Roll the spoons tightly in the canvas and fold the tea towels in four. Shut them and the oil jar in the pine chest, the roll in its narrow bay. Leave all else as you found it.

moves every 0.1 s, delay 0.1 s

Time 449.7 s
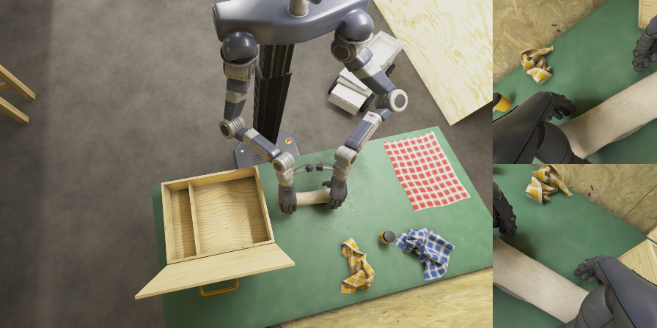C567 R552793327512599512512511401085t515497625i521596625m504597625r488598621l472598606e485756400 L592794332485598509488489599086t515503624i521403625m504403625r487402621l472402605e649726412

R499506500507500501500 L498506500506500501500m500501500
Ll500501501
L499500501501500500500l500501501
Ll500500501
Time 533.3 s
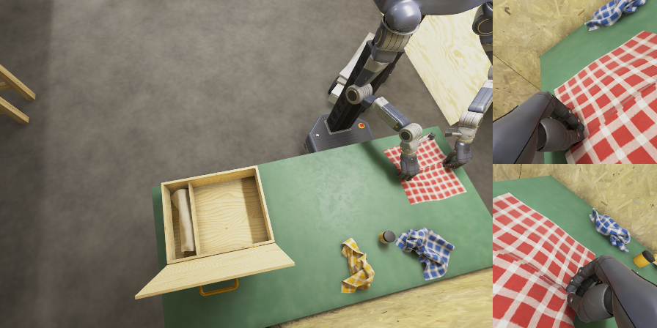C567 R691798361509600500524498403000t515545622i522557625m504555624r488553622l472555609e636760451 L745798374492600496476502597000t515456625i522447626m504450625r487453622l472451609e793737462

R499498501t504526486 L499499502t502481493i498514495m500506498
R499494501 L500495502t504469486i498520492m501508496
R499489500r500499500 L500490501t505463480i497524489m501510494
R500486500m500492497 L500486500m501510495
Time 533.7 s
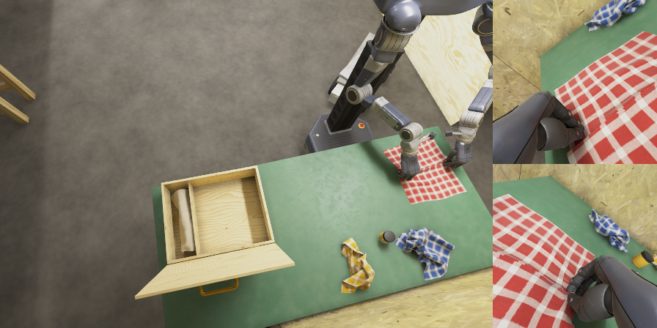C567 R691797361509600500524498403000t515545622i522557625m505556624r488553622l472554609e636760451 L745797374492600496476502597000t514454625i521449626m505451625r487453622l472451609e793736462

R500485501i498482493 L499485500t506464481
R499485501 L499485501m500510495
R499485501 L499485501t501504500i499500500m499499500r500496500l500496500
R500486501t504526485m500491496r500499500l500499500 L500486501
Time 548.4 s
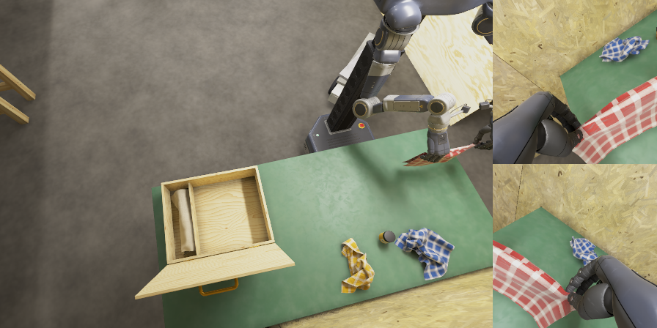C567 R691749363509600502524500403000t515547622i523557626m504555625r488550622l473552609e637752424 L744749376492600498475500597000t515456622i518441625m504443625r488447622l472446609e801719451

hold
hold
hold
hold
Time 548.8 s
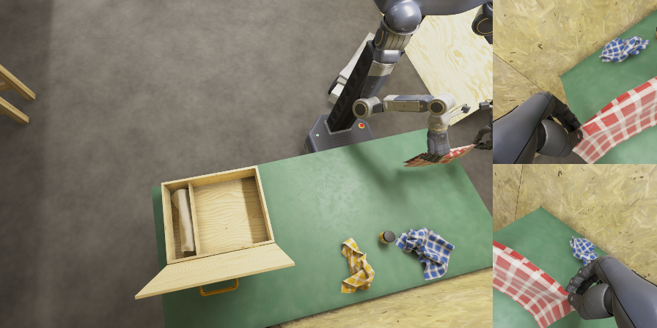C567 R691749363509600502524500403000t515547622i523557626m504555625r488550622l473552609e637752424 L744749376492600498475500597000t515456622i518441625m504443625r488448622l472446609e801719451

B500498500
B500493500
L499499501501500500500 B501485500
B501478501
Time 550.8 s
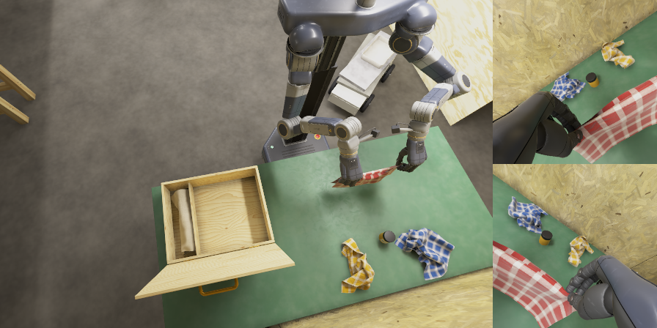C567 R601749337509600502526500403000t515547622i523557626m504555625r488550622l473552609e546752397 L653749351492600499474499597000t515456622i518441625m504443625r488448622l472446609e710719426

B502439501
B502444501
B502449501
B502454501
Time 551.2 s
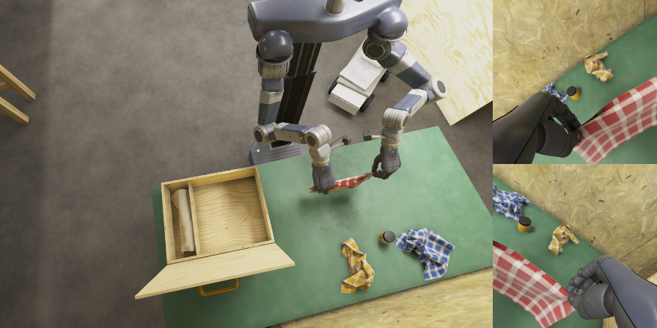C567 R572749328509600502526500403000t515547622i523557626m504555625r488550622l473552609e516752387 L625749342492600499474499596000t515456622i518441625m504443625r488448622l472446609e679719418

B501460501
B501466501
B501473500
B501480500
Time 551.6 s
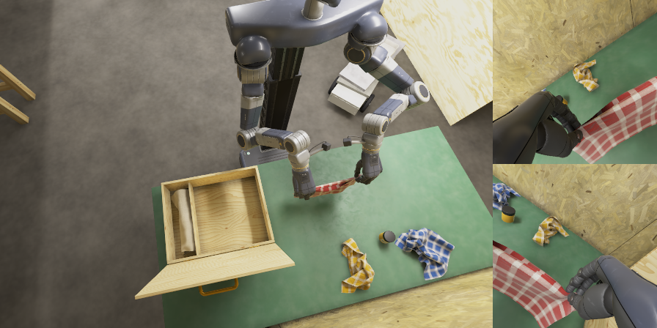C567 R558749324509600502526500404000t515547622i523557626m504555625r488550622l473552609e504752384 L611749338492600499473499596000t515456622i518441625m504443625r488448622l472446609e667719414

B500487500
B500494501
hold
hold
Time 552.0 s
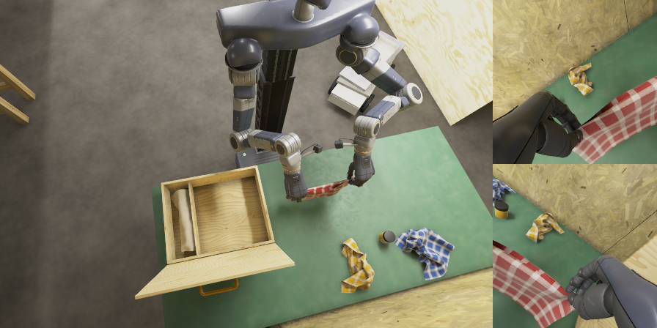C567 R552749322509600502526500404000t515547622i523557626m504555625r488550622l473552609e498752382 L605749337492600499473499596000t515456622i518441625m504443625r488448622l472446609e661719413

hold
hold
hold
hold
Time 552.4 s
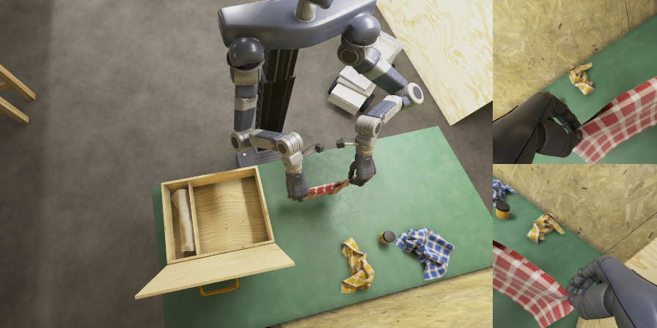C567 R553749322509600502526500404000t515547622i523557626m504555625r488550622l473552609e498752382 L606749337491600498473499596000t515456622i518441625m504443625r488448622l472446609e661719413

hold
hold
hold
hold
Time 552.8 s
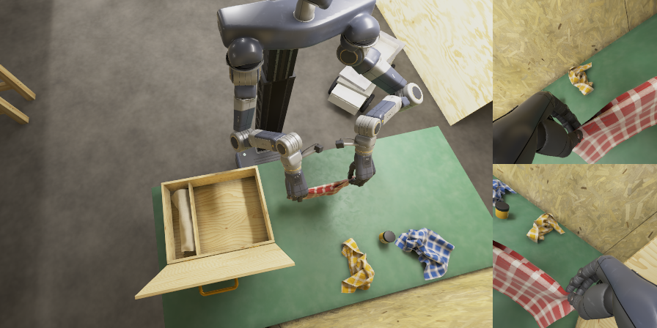C567 R553749322509600502526500404000t515547622i523557626m504555625r488550622l473552609e498752382 L606749337492600498473499596000t515456622i518441625m504443625r488448622l472446609e661719413

hold
hold
hold
hold
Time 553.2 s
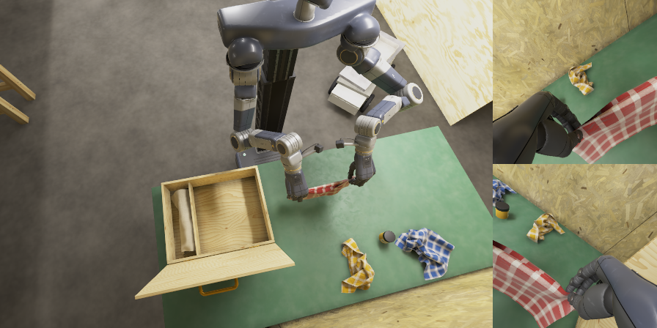C567 R553749322509600502526500404000t515547622i523557626m504555625r488550622l473552609e498752382 L606749337492600498473499596000t515456622i518441625m504443625r488448622l472446609e661719413

hold
hold
hold
Le496507500
L499499501e488522502
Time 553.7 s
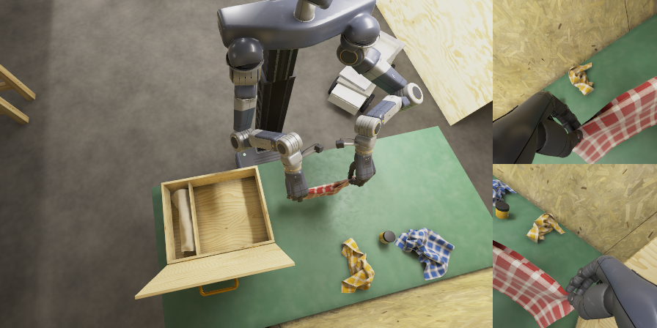C567 R553749322509600502526500404000t515547622i523557626m504555625r488550622l473552609e498752382 L606749337492600498473499596000t515456622i518441625m504443625r488448622l472446609e661719413

Le480532503
Le476533504
Le474531504
Le473528503
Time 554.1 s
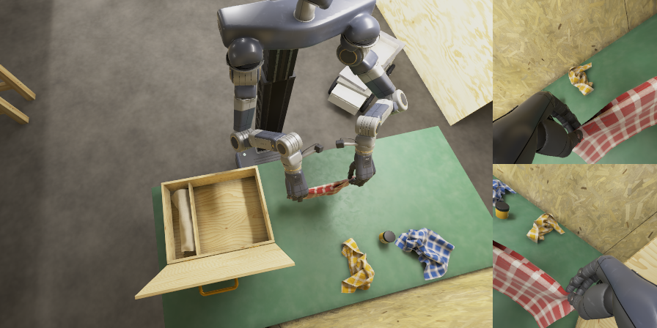C567 R553749322509600502526500404000t515547622i523557626m504555625r488550622l473552609e498752382 L606749337491600498473499596000t515456622i518441625m504443625r488448622l472446609e651734414

Le472526502
Le472523501
Le472520501
Le472518501
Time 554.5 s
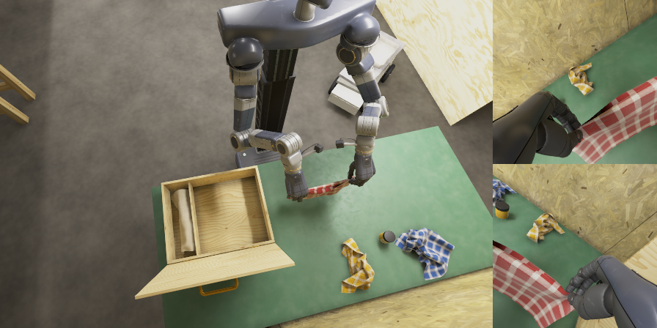C567 R553749322509600502526500404000t515547622i523557626m504555625r488550622l473552609e498752382 L606749337491600499473499596000t515456622i518441625m504443625r488448622l472446609e638744415

Le474515501
R501500498 L502500498
R504501494 L504501494499500499500
R507502489499500500500 L507502489498500499500
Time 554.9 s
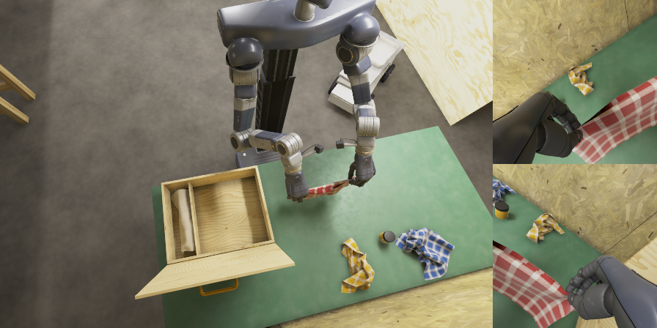C567 R554749321509600502526500404000t515547622i523557626m504555625r488550622l473552609e498752381 L606750335492600498473500596000t515456622i518441625m504443625r488448622l472446609e632748415

R508503486498501500500 L509503485
R509504485498501499500 L510503484498501500500
R509504485498500499500 L510502484497501500500
R508503485 L510502484
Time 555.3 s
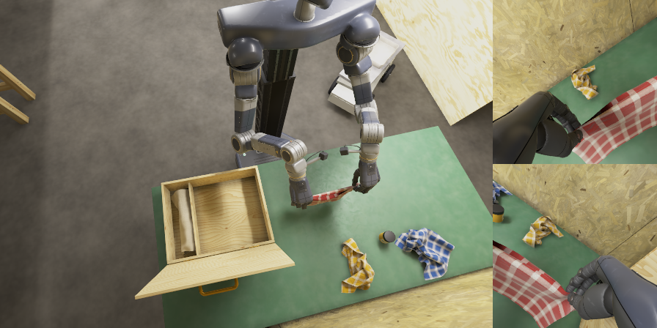C567 R557751315509600500526498403000t515547622i523557626m504555625r488550622l473552609e499750379 L610751329492600496474502597000t515456622i518441625m504443625r488448622l472446609e633747414

R508504485498501500500 L509503484498500499500
R507506485498501500500 L508505484497500499500
R506507485497500499500 L507507485497500499500
R504508486497500499500 L506509486497500499500
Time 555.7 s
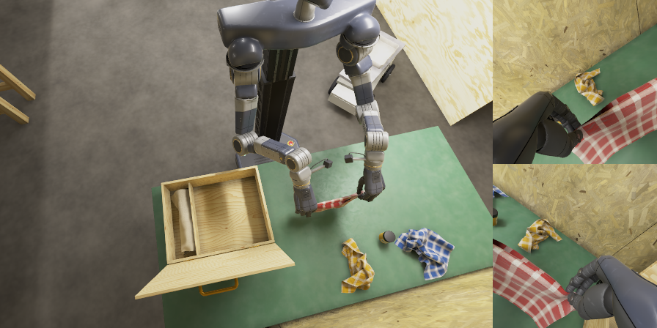C567 R561753308509600498525495403000t515547622i523557626m504555625r488550622l473552609e501749376 L614753321493599493475505597000t515456622i518441625m504443625r488448622l472446609e634746413

R503511487497500499500 L504510487497500499500
R502512489497500499500 L503511490497500499500
R501513493497500499500 L502512493497500499500
R500514499496500499500 L501514498496500499500
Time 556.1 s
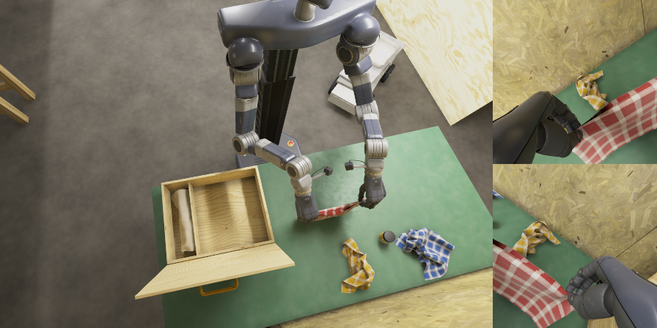C567 R563758302511599494525491404000t515547622i523557626m504555625r488550622l473552609e501749377 L616758316494599489475509596000t515456622i518441625m504443625r488448622l472446609e633746413

R499514504495500499500 L499515504496500499500
R497514509495501499500 L498514510495500499500
R496514513496501499500 L497514513495500499500
R496514515496500499500 L496514515496500499500
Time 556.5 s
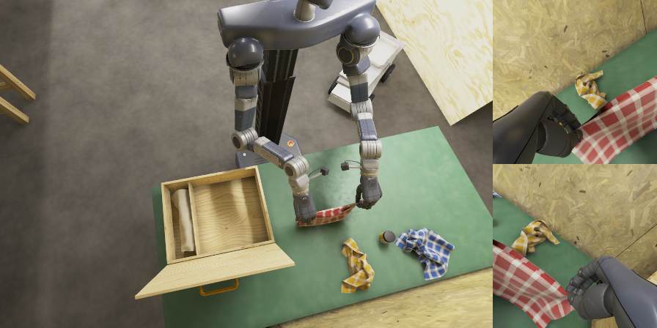C567 R562765304512598487524484404000t515546622i523557625m504555625r488550622l473552609e499754386 L615765318496598482475516596000t515456622i518441625m504443625r488448622l472446609e628752422

R496513515496500499500 L496513516496500499500
R495513516496500499500 L496513516496500499500
R495513517496500499500 L496512516496500499500
R495512517496500499500 L496512517497500499500
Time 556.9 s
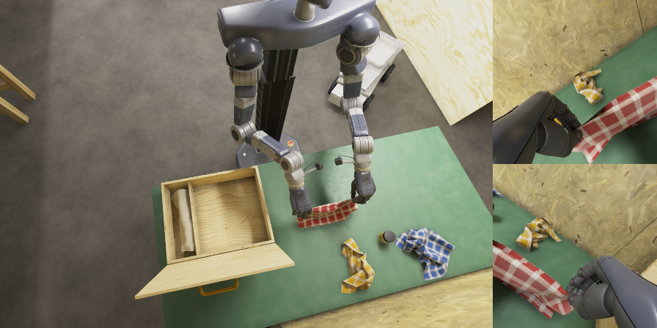C567 R561770310514597482524479405000t515546622i523557625m504555625r488550622l473552609e498757395 L614771323497597477476522595000t515456622i518441625m504443625r488448622l472446609e622756430

R495512517497500499500 L496512517497500499500
R495512517497500499500 L496512517496500499500
R495512517496500500500 L496512517496500499500
R495512517496500500500 L496512517497500499500
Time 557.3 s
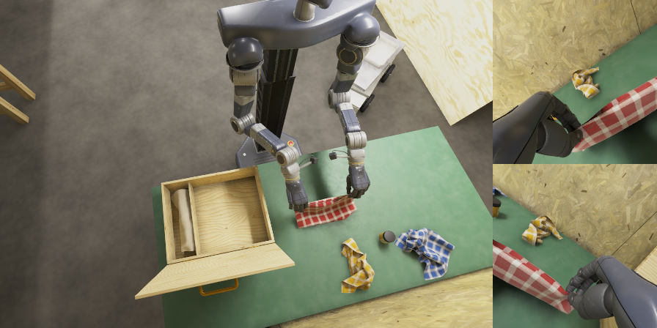C567 R559777318515596476524473407000t515546622i523557625m504555625r488550622l473552609e497760412 L612777331498596471476528593000t515456622i518441626m504443625r488448622l472446609e607760445

R495512517497500499500 L496512518497499499500
R495512517497500499500 L496512518497499499500
R495513517497500499500 L496512517497500499500
R496512517497500499500 L496512517497501499500
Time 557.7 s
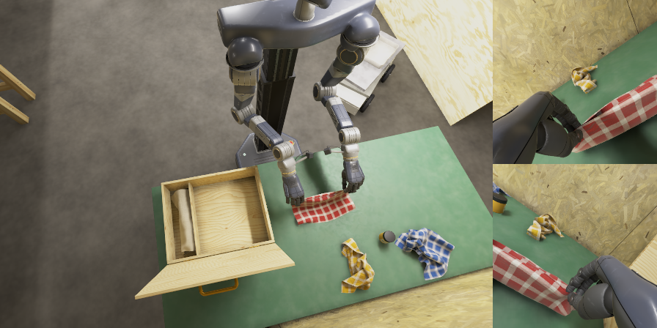C567 R557781324516595472524469408000t515546622i523557625m504555625r488550622l473552609e497760422 L610781337500595467476532592000t515456622i518441626m504443625r488448622l472446609e595760452

R496512517497500500500 L496512517497500499500
R495512517496500500500 L496512517497500499500
R495512517496500499500 L496512517496500499500e477490517
R496511517497500499500e506491529 L496511518496500500500e481490517
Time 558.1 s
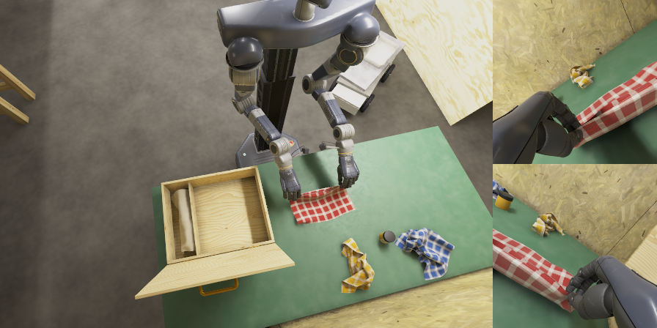C567 R555787332517593466523463410000t515546622i523557625m504555625r488550622l473552609e498757438 L608787345501592462477537590000t515456622i518441626m504443625r488448622l472446609e580755462

R495511517497500499500e506490528 L496511518497500500500
R496511518497500499500 L496511517497500499500
R496511518497500499500 L496511518497500499500
R495510518497500499500 L495510519497500499500
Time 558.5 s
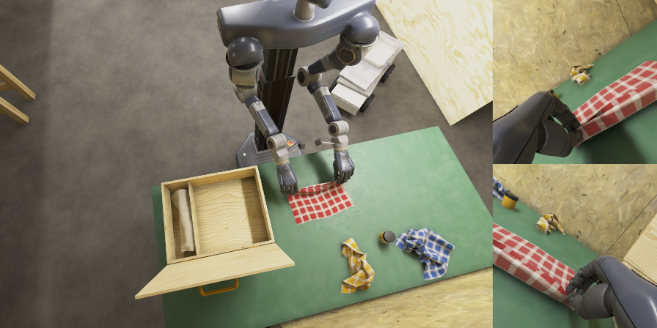C567 R553792339519591462522459412000t515546622i523557625m504555625r488550622l473552609e500753450 L606792352502591458478542588000t515455622i518441626m504443625r488448622l472446609e576751470

R495509519 L495509518
R496507516499500500500 L496507515
R497504511499500500500 L497505511499500500500
R498503506 L499502506
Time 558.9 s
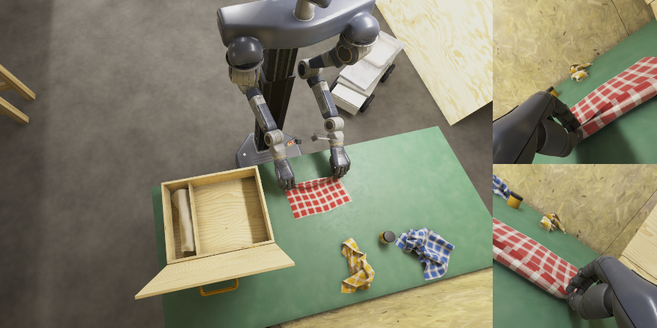C567 R552795345519590460522457413000t515546622i523557625m504555625r488550622l473552609e502748457 L605795359502589455478544587000t515455622i517441626m504443625r488448622l472446609e577748477

R499501502
L500500501
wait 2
Rt503519490i497485494m500494497r500502500l499502500 L500500501t503480490i502516494m500506497r500498500l500499500
R499499502t501504498i498494498m500499499r500506500l499506500 L499499503501500500500t501496497i502508497m500502499r499495500l500495500
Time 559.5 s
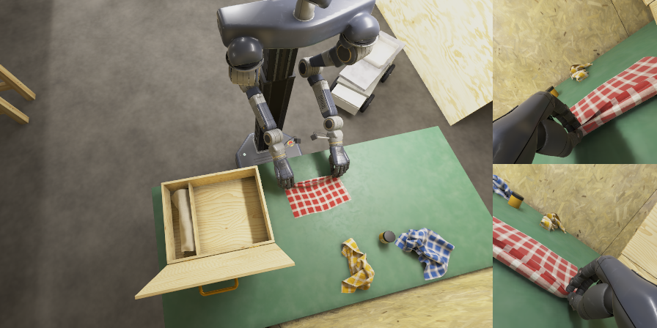C567 R552796346519590460522457413000t515546622i522557626m504555625r488550622l473552609e502748458 L605796359502589455478544587000t516456622i518441626m504443625r488447622l472445609e578748478

R499499503t500486502i499505500m500507501r500512500l500510500 Lt499512502i503497500m500494501r500491499l500490500
R499499503t500489503i499501500m501503501r500507500l500507500 L499499503501499500500t499511502i502499500m500497501r500494500l500494500
R499499503t501480502i499511500m501512501r500512500l500509500 L499499503t498519502i502490500m500490500r500489500l501491500
R499499503501500500500t500493501i500503500m500503500r500503500l500504500 L499499503t500507501i501497500m500498500r500497500l501497500
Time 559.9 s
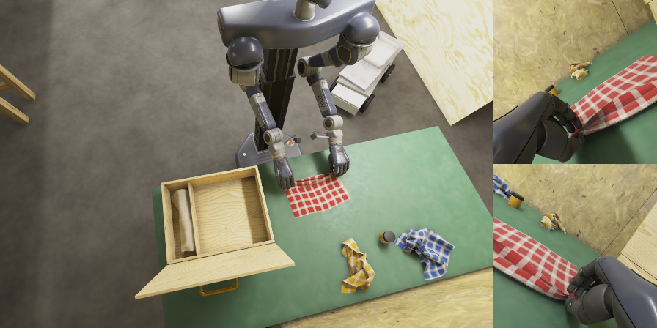C567 R551795347519590460522457413008t515536624i521559626m504560626r488560622l472561609e502747459 L604795361503590457477543587011t515465624i521440625m504439625r488440621l472438609e576747478

R499499504t500490500i500510500m500509500r500510500l500510500 L499498504501500500500t500509500i500492500m500492500r500491500l500491500
R499498504501500501500t500499500i500501500m500501500r500502500l500503500 L498497505t500502500i500498500m500498500r500497500l500496500
R499496505501500501500t500494500i500507500m500507500r500507500l500508500 L498497505502500501500t500506500i500494500m500494500r500493500l500493500
R499496506502500500500t500499500i500501500m500501500r500501500l500502500 L498497505t500502500i500498500m500498500r500498500l500498500
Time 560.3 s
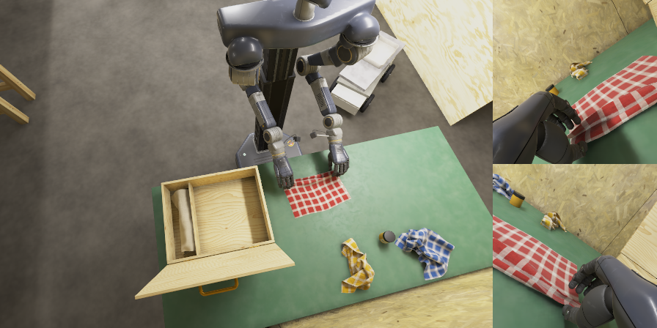C567 R551794348518591462523458412026t515526625i521567626m504568626r488568622l472570609e501747460 L604795362502591459477541588028t515475624i521432625m504432625r488431622l472429609e574746479

R498496506502500500500t500495500i500505500m500505500r500505500l501506500 L499495505502500501500t500504500i500495500m500495500r500496500l500495500
R498495506502500501500t500498500i500501500m500501500r500501500l501502500 L499496506i500497500m500497500l500497500
R499496506502500501500t500495500i500505500m500505500r500505500l500505500 L499496506502500500500t500504500i500496500m500496500r500496500l500496500
R500496505502500500500r500503500l500503500 L498496506
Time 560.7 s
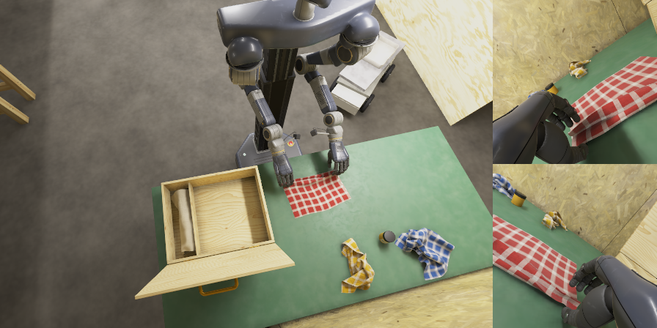C567 R550793351518592465523461411033t515523625i521571626m504571626r488572622l473574609e500746461 L603793364501592460477539589036t515478624i521428625m504428625r488427622l472425609e573744480

R499497504 L499497504501500500500
Le507502504
L500499500
R500495500502500501500 L499495500502500501500e504502500
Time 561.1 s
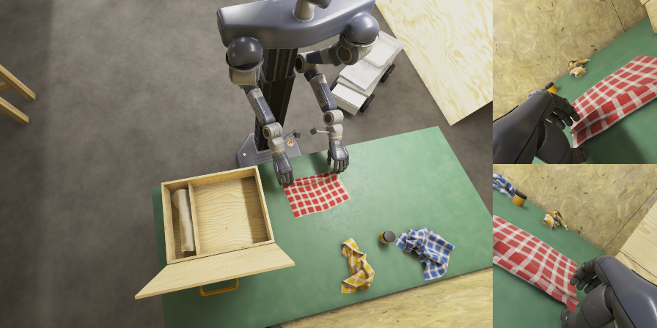C567 R550792352518592466523462410040t515520625i521575626m504575626r488575622l473577609e499746462 L603792366502592462477537590040t515481624i521426625m504426625r488425622l472423609e573744481

R500490501505500502500 L499490501505500502500e497500496
R500492501504500501500 L500492501e500501497
L500497501e507502501
Rr500501500 Li500499500m500499500l500499500e511503504
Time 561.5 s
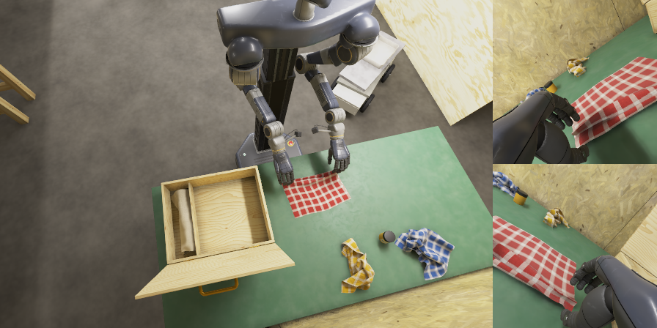C567 R550789352516594470523467409040t515519625i521575626m504575626r488575622l473577609e497747460 L603790366500594466476533591040t515481624i521426625m504426625r488425622l472423609e574745481

R500495501502500501500t500499500 L500495501502500500500
R500490502504500501500 L500490502505500501500t500501500r500499500
R500487501506500501500l500501500 L500487502506500502500
R499487501507500501500 L499487501506500502500
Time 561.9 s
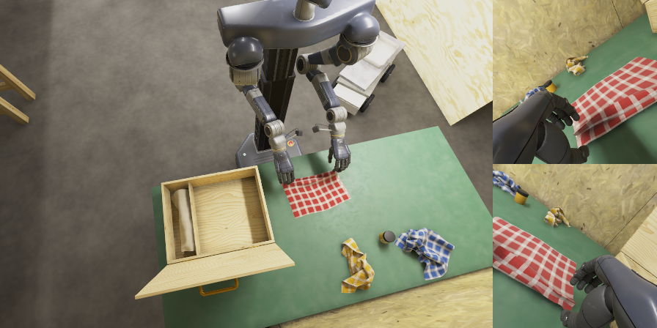C567 R550786353515596475524472407041t515519625i521575626m504575626r488576622l473577609e497748458 L603786367498596472476527593042t515481624i521425625m504425625r487424622l472422609e575746480

R499486501507500502500 L500486500507500501500
R500485501506500502500 L500485500507500501500
R501484499506500502500 L500484499506500502500
R501482497506500502500 L501482497506500502500
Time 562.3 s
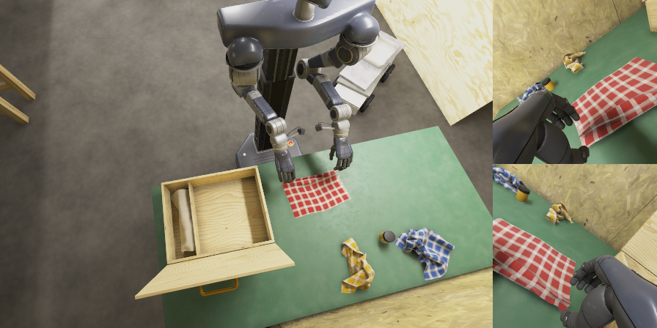C567 R549781353513598484524481405041t515519625i521575626m504575626r488576622l473578609e497751453 L602781367497598480475518595042t515481624i521425625m504425625r487424622l472422609e575748476

R501482496507500501500 L501481496506500502500
R501482496507500501500 L501482496507500502500
R501482496506500502500 L501482496507500502500
R501482496506500502500 L501482496506500502500
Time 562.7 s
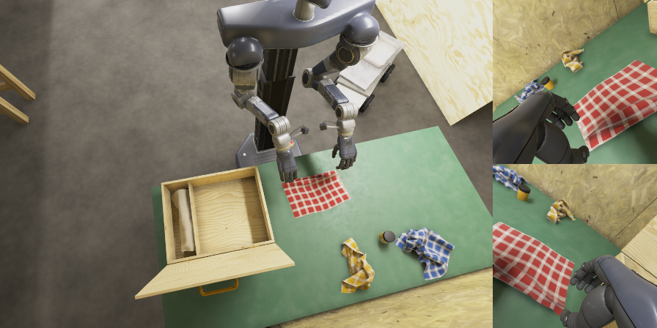C567 R550772352510599494525492403041t515519625i521575626m504575626r488576622l473578609e497758437 L603772365494599491474507596042t515481624i521425625m504425625r487424622l472422609e585756464

R501487498505500501500 L500487498504501501500
R500494500
hold
hold
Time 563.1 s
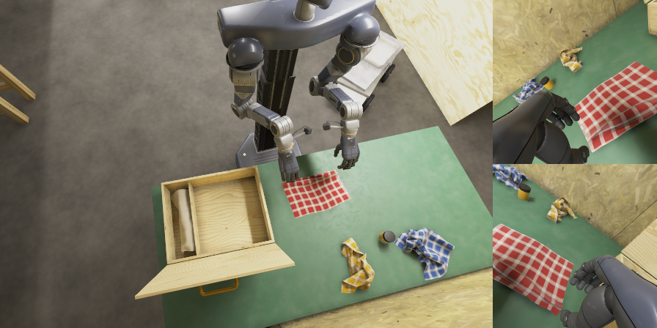C567 R550769351509600499525497403041t515519625i521575626m504575626r488576622l473578609e497760429 L603769365493600495475503597042t515481624i521425625m504425625r487424622l472422609e590758459

hold
hold
hold
R501500500 L500500500
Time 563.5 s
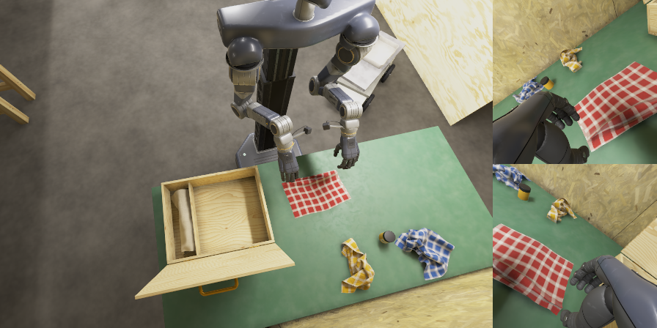C567 R550769351509600499525497403041t515519625i521575626m504575626r488576622l473578609e497759429 L603769365493600495475503597042t515481624i521425625m504425625r487424622l472422609e590758459

hold
hold
R500499502500497500500 L500499498500503500500
R501499501499492500500 L500499494500507500500
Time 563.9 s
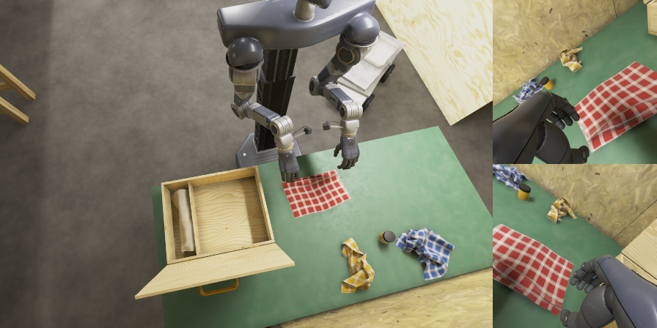C567 R550769351509600499525497403041t515519625i521575626m504575626r488576622l473578609e497760429 L603769364493600495476503597042t515481624i521425625m504425625r487424622l472422609e590758459

R503498501499488501500 L501499490500512500500
R504498501500485501500 L502498488500515500500
R504497501500484500500 L502497486500516500500
R504497501499483500500 L501497486500517500500
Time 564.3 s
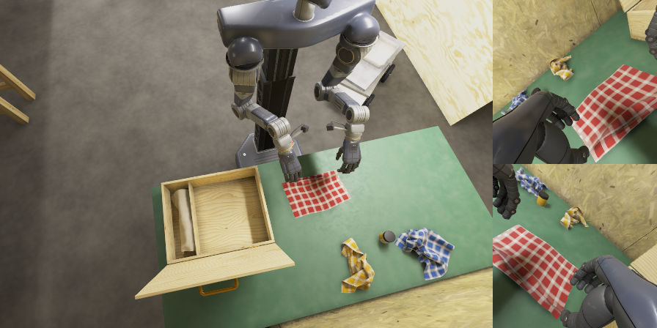C567 R552768351509600500546496411041t515519625i521575626m504575626r488576622l473578609e498760427 L604768359492600497497503600042t515481624i521425625m504425625r487424622l472422609e599760450

R504497502499483501500 L500497486500517500500
R504498502500484501500 L500497487500517500500
R504498501500484500500 L501497486499517501500
R504498501500483500500 L501498486500516501500
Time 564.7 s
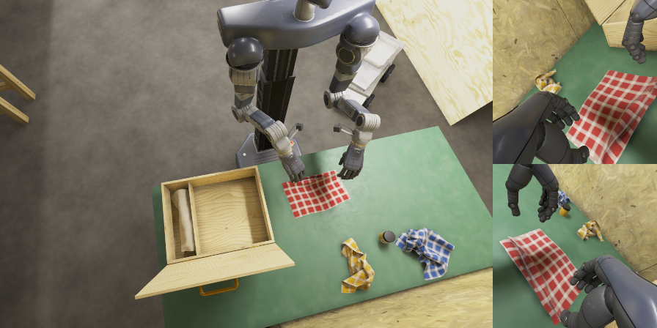C567 R554767351507600501567496426041t515519625i521575626m504575626r488576622l473578609e498760423 L604767352491600499523503597042t515481624i521425625m504425625r487424622l472422609e609760441

R504498501499483501500 L501498486500516500500
R505498502499483501500t500498500i500503500m500503500r500502500l500502500 L500498487499517500500t500502500i500498500m500498500r500498500l500498500
R507500502500484500500 L498499487499516500500
R508502502500484500500 L496501487500515500500
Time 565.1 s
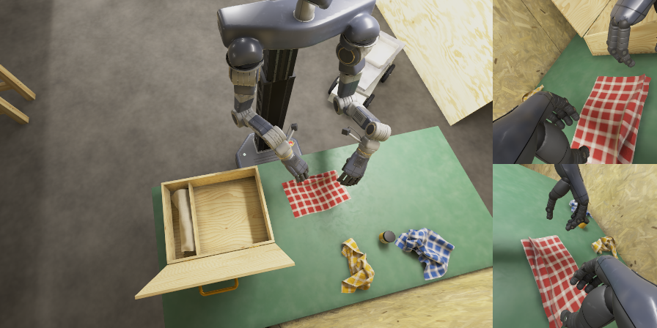C567 R557767352506600502584496445044t514518625i521577626m504577626r488577622l472579609e497761416 L604767346491600501547503588044t514483624i521424625m504423625r487423622l472421609e618758432

R509505502499484500500 L494504487500515500500
R511506501499483500500 L492507488500515501500
R513508501499483500500 L490508488500514501500
R514509502499483500500 L490508488500514500500
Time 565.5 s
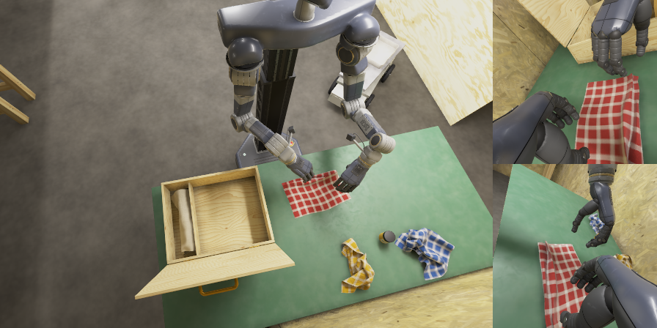C567 R561769352505600502594496465045t514517625i521577626m504578626r488577622l472579609e497760411 L602769341491599504563503577045t514483624i521423625m504423625r487422622l472421609e623755426

R514509502499484500500 L489509488500514500500
R514509501499484500500 L489509489500514500500
R514509502500484500500 L490509489500514500500
R514509502500483500500 L490509488500514501500
